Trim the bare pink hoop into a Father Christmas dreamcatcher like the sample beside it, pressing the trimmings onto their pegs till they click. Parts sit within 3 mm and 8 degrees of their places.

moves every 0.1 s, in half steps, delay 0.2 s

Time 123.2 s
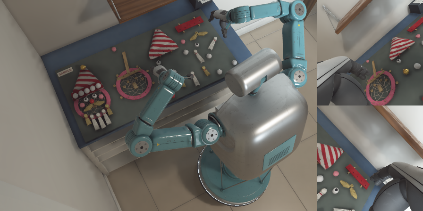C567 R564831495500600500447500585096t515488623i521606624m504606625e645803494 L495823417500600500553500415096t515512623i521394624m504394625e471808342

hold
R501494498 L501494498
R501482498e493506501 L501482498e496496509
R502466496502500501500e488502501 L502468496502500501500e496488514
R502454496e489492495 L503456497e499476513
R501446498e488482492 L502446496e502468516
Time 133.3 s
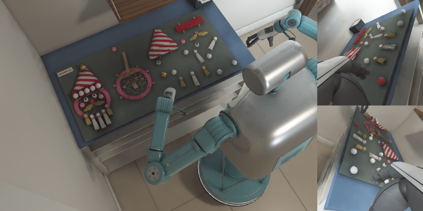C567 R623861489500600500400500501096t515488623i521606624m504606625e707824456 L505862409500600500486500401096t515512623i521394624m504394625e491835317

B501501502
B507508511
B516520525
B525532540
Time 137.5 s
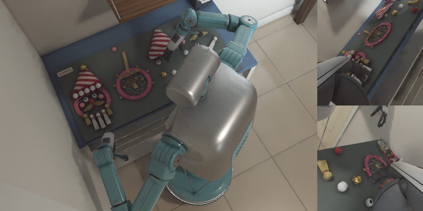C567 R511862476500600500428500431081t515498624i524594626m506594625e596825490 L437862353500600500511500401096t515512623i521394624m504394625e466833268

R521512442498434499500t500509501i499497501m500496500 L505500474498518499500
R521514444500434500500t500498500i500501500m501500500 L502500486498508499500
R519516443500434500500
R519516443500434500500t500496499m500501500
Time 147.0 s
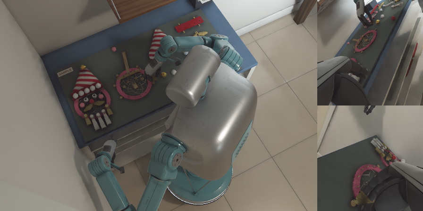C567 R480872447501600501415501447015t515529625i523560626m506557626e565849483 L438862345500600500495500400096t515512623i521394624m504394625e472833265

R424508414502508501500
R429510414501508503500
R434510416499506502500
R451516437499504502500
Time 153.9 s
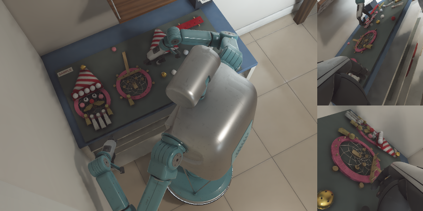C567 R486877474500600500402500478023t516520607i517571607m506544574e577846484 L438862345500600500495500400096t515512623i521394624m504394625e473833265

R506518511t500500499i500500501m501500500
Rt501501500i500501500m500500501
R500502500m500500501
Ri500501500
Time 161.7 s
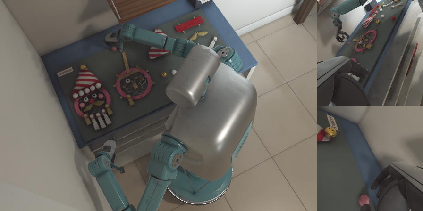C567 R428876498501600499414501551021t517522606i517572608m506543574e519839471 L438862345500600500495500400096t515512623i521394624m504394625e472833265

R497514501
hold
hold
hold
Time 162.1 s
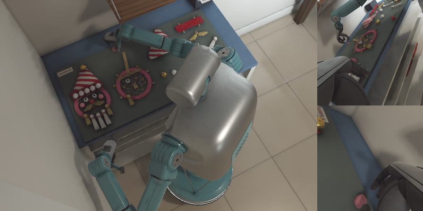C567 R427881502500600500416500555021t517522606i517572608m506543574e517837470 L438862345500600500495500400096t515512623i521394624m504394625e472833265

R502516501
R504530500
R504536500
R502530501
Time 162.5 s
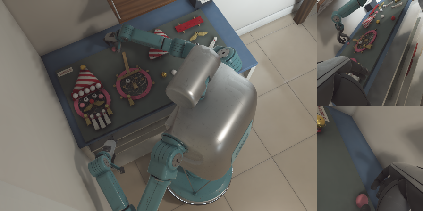C567 R427883502500600500416500555021t517522606i517572608m506543574e517838470 L438862345500600500495500400096t515512623i521394624m504394625e472833265

R500518500
R500508500
hold
hold
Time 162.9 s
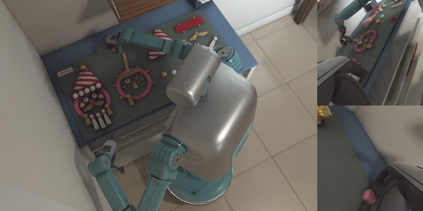C567 R427888502500600500416500555021t517522606i517572608m506543574e517839469 L438862345500600500495500400096t515512623i521394624m504394625e472833265

Rt501505500i501495500
hold
Ri500495500
Rt500502500i500495500
hold
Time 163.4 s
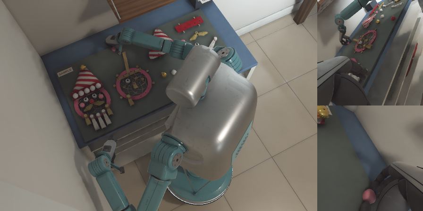C567 R427888502500600500416500555015t517526607i518568607m506543574e517839469 L438862345500600500495500400096t515512623i521394624m504394625e472833265

Rt500502500i500495501
Rt500500499i500500501
R502502501500500500500i500498499m500500499
Rt500501499i501497498m500500497
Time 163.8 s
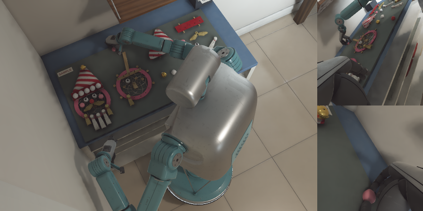C567 R427888502500600500416500555012t517527607i517565608m506543574e517839469 L438862345500600500495500400096t515512623i521394624m504394625e472833265

hold
R501492498t500503499i500497499m500500497
R501474494m500500497
R504462480i500497500m500500497
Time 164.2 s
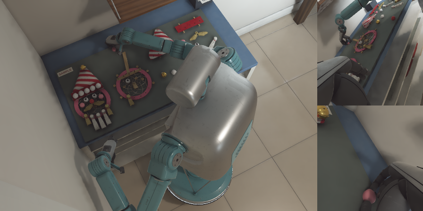C567 R427888502500600500416500555011t517528606i518564607m506543571e518839469 L438862345500600500495500400096t515512623i521394624m504394625e472833265

R512462459m500500497
R518470436t500501500m500500497
R523476414t500500501m500501498
R529482401t500501500m500501500e528532491
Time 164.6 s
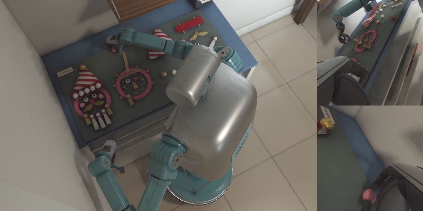C567 R429881496500600500416500555010t517529606i517565608m506544568e520841469 L438862345500600500495500400096t515512623i521394624m504394625e472833265

R530488397e524524495
R530492397i501496498m500500499e516524488
R529494395t500502498e510526474
R530496393
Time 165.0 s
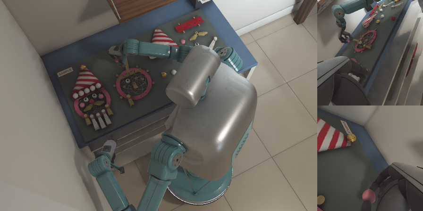C567 R435878476499600500416499555011t518528607i518564608m506544567e526848467 L438862345500600500495500400096t515512623i521394624m504394625e472833265

R529498395t500502499m500500499
R528504403
R522510416
R517520437
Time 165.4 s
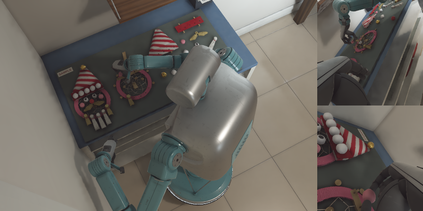C567 R441877454499600500416499555011t518529606i518564608m506544565e528854461 L438862345500600500495500400096t515512623i521394624m504394625e472833265

R510528467
R503526488
hold
R500504500
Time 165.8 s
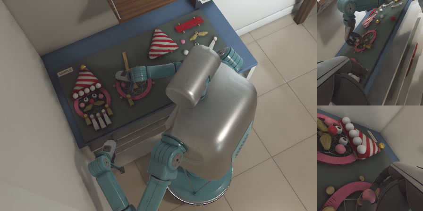C567 R444881443500600500416500555011t518529607i518564608m506544565e529858455 L438862345500600500495500400096t515512623i521394624m504394625e472833265

R500500500
hold
R500500500
R500502500
R502506501
R502510501
R502512501
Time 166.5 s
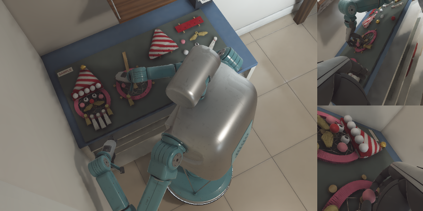C567 R444882442500600500416500555011t518529607i518564608m506544565e530859454 L438862345500600500495500400096t515512623i521394624m504394625e472833265

R500512500
R500510500
R500508500
hold
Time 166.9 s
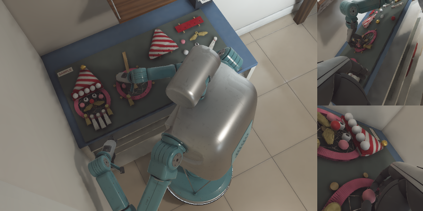C567 R445885443500600500416500555011t518529607i518564608m506544565e531859454 L438862345500600500495500400096t515512623i521394624m504394625e472833265

hold
hold
Rt500501499i500498499
Rt500499500i500499500
Ri500501500
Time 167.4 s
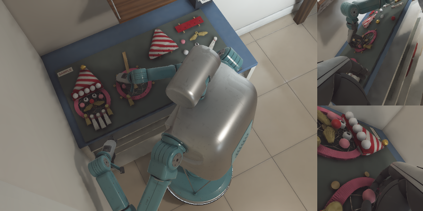C567 R445886443500600500416500555011t518529607i518564608m506544565e531859454 L438862345500600500495500400096t515512623i521394624m504394625e472833265

Rt500498500i500502500
Rt500498500i500502500
Rt500497500i500503500
Rt499495500i499506500m500499503
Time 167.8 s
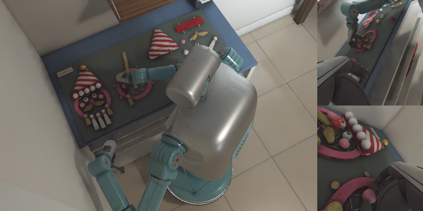C567 R445886443500600500416500555013t518527607i518566608m506544565e531859454 L438862345500600500495500400096t515512623i521394624m504394625e472833265

Ri499505500m500500506
Rm500500506
Rm500500505
R500490500m500500504 L504498491500498500500
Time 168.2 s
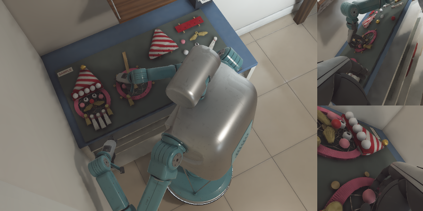C567 R445886443500600500416500555020t517522607i517571608m506544568e531859454 L438862345500600500495500400096t515512623i521394624m504394625e472833265

R500474500 L511492476500494500500
R501456498 L519486456500490500500
R500440500e475482511 L527480435500486500500
R500440500e473476516 L532474422500482500500
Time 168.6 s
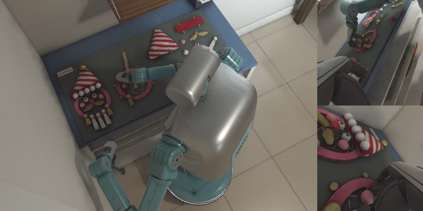C567 R445884443500600500416500555021t517522607i517572608m506544573e530859454 L439862344500600500496500400096t515512623i521394624m504394625e475834264

R500454500e477472523 L536472418498480499500
R500472500e484478521 L537472416498480499500
L535474415498480499500
R500498500 L534474419498480499500
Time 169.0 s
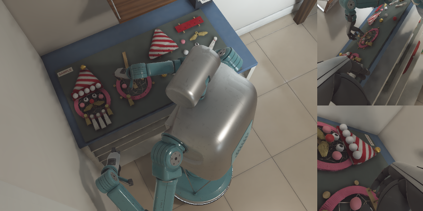C567 R445872442500600500416500555021t517522607i517572608m506544574e526855457 L445856328500600501509501400096t515512623i521394624m504394625e494839263

L535474421498480499500
L530478432501484498500e566478499
L522484451501488498500e552470492
L511490470498492499500e528480495
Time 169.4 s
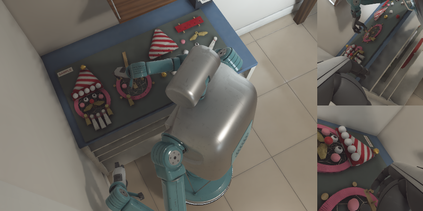C567 R445870442500600500416500555021t517522607i517572608m506544574e525853459 L453851311499600500523500403096t515512623i521394624m504394625e511841265

L503496488
hold
hold
hold
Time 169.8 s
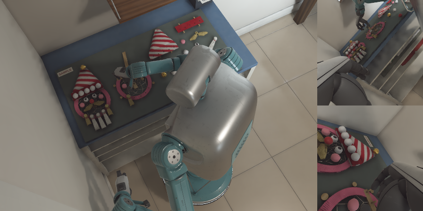C567 R445870442500600500416500555021t517522607i517572608m506544574e525853459 L456848304500600500529500404096t515512623i521394624m504394625e518837264

R500498500
R500490500e499498488 L500492500e499494497
R500476500e502488477 L501478498e500482496
R501460498e505474469 L501462498e499468493
R500448500e505462469 L503452499502500501500e496460489
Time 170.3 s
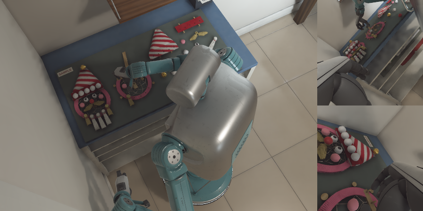C567 R445870443500600500416500555021t517522607i517572608m506544574e525853458 L456848304500600500529500404096t515512623i521394624m504394625e518836264

R500444500e502460470 L500446500e492456488
R500452500e504460476 L500450500e491458490
R500458500e507460479 L500458500e494462493
R500458500e506458481 L500458500e494462493
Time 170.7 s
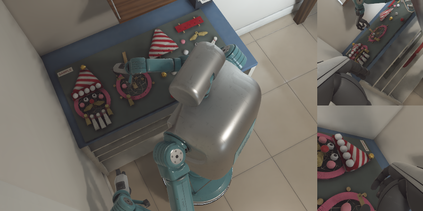C567 R445859443500600500416500555021t517522607i517572608m506544574e525846452 L456838304499600501529501404096t515512623i521394624m504394625e517829262

R500458500e506458481 L500458500e494460493
R500460500e506458481 L500458500e494460493
R500460500e506458481 L500458500e494460493
R500460500e505458478 L499458502e493460495
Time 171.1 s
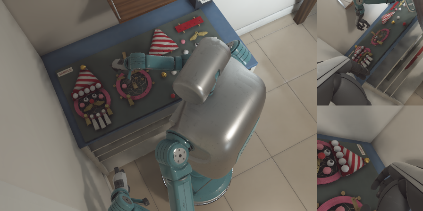C567 R445850442500600500416500555021t517522607i517572608m506544574e527837448 L456829304500600501529501404096t515512623i521394624m504394625e515820260

R500464500e506460476 L499462502e495462496
R500474500e509464475 L498474499498500499500e500466500
Re505482478 L498488499
hold
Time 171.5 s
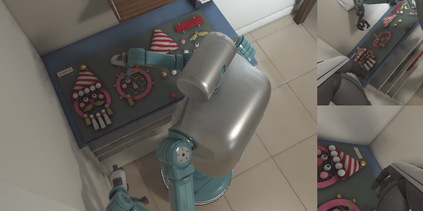C567 R445843443500600500416500555021t517522607i517572608m506544574e528829443 L456821304500600501529501404096t515512623i521394624m504394625e515812259

hold
hold
R500498500
hold
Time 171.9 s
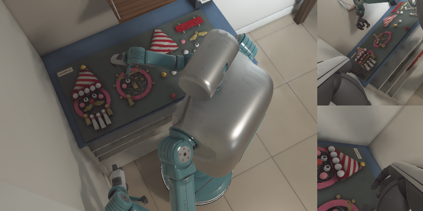C567 R445841443500600500416500555021t517522607i517572608m506544574e529827440 L456819304500600500529500404096t515512623i521394624m504394625e515810259

Rt500500501i500501502
Rt501496507i500507509m499500510
Rt501485515i501519516m498509530
Rt501474515i503527513m499538546
Rt498472509i505524506m500553539
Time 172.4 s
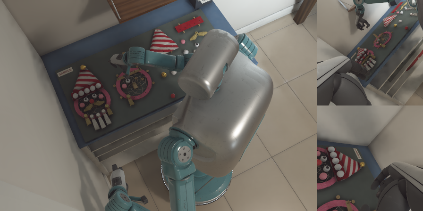C567 R445841443500600500416500555023t517521609i516575612m506543577e529827440 L456819304500600500529500404096t515512623i521394624m504394625e515810259

Ri506513501m502545520
Rt498491499m502528502
Rm501514499
Ri501500500
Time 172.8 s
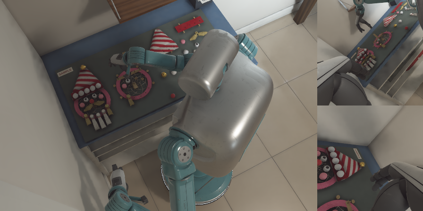C567 R445841443500600500416500555093t516491624i521605624m505592626e529827441 L456819304500600500529500404096t515512623i521394624m504394625e515810259

hold
Rm500501500
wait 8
R516502507500496500500t500510502i500495501m500495500e515504520
R537506516500490500500t500516502i500489501m500490500e536508547
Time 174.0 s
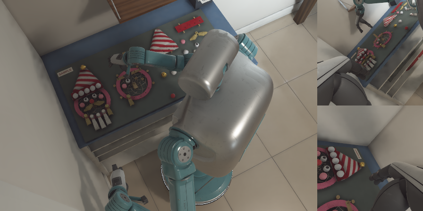C567 R445841443500600500416500555096t516488623i524604625m506606625e529827441 L456819304500600500529500404096t515512623i521394624m504394625e515810259

R563514530500480500500t499515501i500490500m500488500e563514565 L502500501
R580518537498474499500t499511500i500494499m500488500e584520563
R591520542498472499500t500509500i500493499m500488500
R596520545500470500500t500512500i500490500m500488500
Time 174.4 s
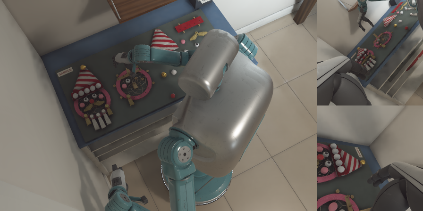C567 R452842446500600500412500548078t515502625i523593627m506597625e536828449 L456819304500600500529500404096t515512623i521394624m504394625e515810259

R598520546500468500500t500511500i500490500m500488500
R598520546501468498500t500510500i500489500m500488500
R595522547501470498500t500508500i500489500m500489500
R595524547498470499500t500502500i500495500m500495500
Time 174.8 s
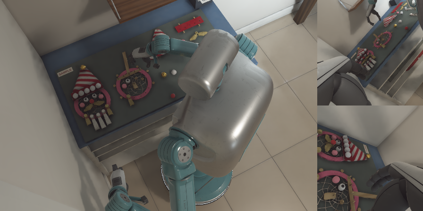C567 R471846455499600500404499528052t515515625i523583626m506581625e558832460 L456819304500600500529500404096t515512623i521394624m504394625e515810259

R596526545498470499500t500503500i500495500m500497500
R596526545500470500500t500503499i500497499m500498499
R596528545500470500500t500502500m500499500
R596530545499470497500
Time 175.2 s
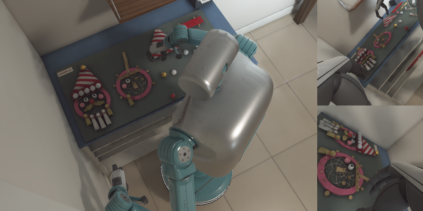C567 R492851464500600500400500506037t515521625i523574626m506572625e584826468 L456819304500600500529500404096t515512623i521394624m504394625e515810259

R594530544499470497500
R594530544500470500500e580428507
R594532544500470500500
R594534544500470500500
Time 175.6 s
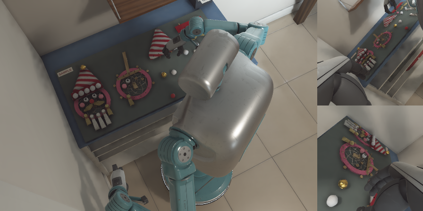C567 R512857474500600500401500484033t515523625i523571625m506571625e606811474 L456819304500600500529500404096t515512623i521394624m504394625e515810259

R594534544501470498500
R591534542501472498500
R575540533500476500500
R557548525500480500500
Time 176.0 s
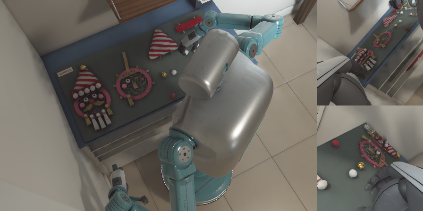C567 R532864483500600500407500463033t515523625i523571625m506571625e618799473 L456819304500600500529500404096t515512623i521394624m504394625e515810259

R533548515501488498500
R513540506
R504522502
hold
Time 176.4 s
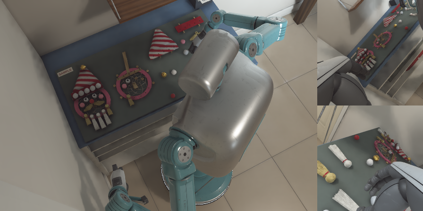C567 R544873489500600500413500451033t515523625i523571625m506571625e621801470 L456819304500600500529500404096t515512623i521394624m504394625e515810259

hold
hold
R498516499
R498532499
R497536501
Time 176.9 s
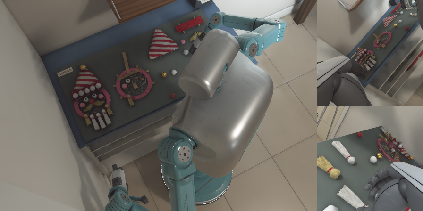C567 R544876489500600500413500451033t515523625i523571625m506571625e620802470 L456819304500600500529500404096t515512623i521394624m504394625e515810259

R498532499
R498520499
hold
R502502501
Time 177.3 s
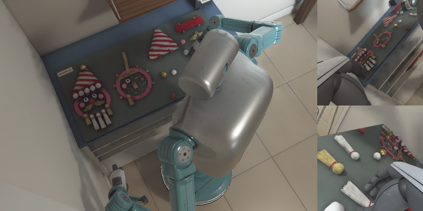C567 R544882489500600500413500451033t515523625i523571625m506571625e618806469 L456819304500600500529500404096t515512623i521394624m504394625e515810259

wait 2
Rt499506500i501497501m500495500
hold
Rt500506499i500496500m500495499
R500502500499498502500t500508499i500494500m500495500
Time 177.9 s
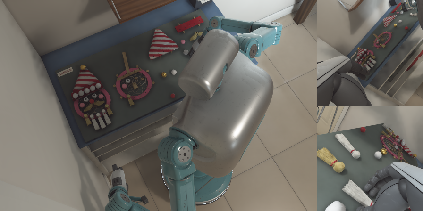C567 R544883489501600500413501451032t516523625i524570625m506570626e617807469 L456819304500600500529500404096t515512623i521394624m504394625e515810259

Ri500494500m500495500
Ri500495500m500496500
Rt499506500i500494500m500495500
Rt499506500i500494500m500495500
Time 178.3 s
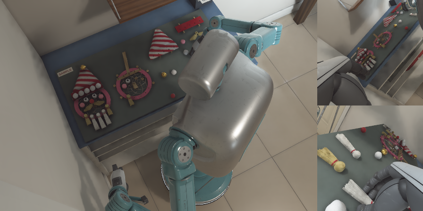C567 R544883489500600500413500450021t516528625i524564626m506563625e617807469 L456819304500600500529500404096t515512623i521394624m504394625e515810259

Rt499507499i500494500m500495500
Rt500505499i500493500m500495500
Rt500508498i499498499m500499499
Rt500512497i499497498m500498498
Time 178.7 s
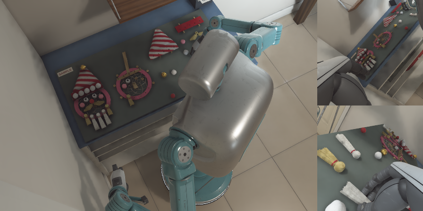C567 R544883489500600500413500450014t515529626i524558626m506558626e617807469 L456819304500600500529500404096t515512623i521394624m504394625e515810259

Rt500514497i499497498m500498498
Ri499496498
R497494497t501513497m500496499
R493476495i499495498
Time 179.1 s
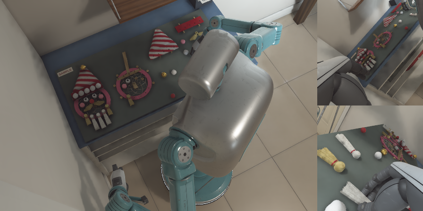C567 R544883489500600500413500450012t515530625i524557626m506557625e617807469 L456819304500600500529500404096t515512623i521394624m504394625e515810259

R484464486
R467464470500502500500
R448472450
R430482436
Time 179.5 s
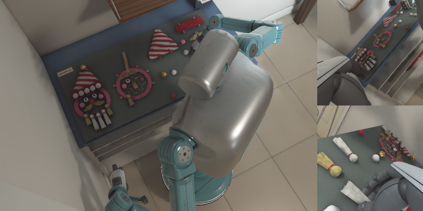C567 R542879488500600500413500450012t515531625i524558626m507558626e618805469 L456819304500600500529500404096t515512623i521394624m504394625e515810259

R422488430500502500500
R419490427
R419490427499502502500
R418492424499502502500e443564481
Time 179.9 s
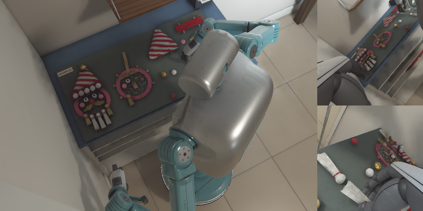C567 R529875476501600500413501451012t515531625i524558626m507558626e614807471 L456819304500600500529500404096t515512623i521394624m504394625e515810259

R418494424e435568473
R417496426500502500500
R419498427t502511497m499494497
R419500427498502499500
